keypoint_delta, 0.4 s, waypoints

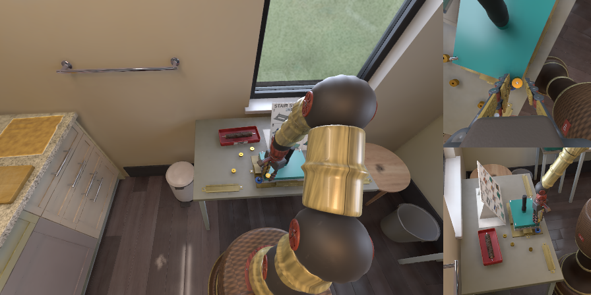R 242 855 469, -1 100 0, 46 0 -89, 35. Base. Camera 951, 0 80 60, 100 0 0

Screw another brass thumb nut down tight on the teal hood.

R500492500498499504502499496 B500500500
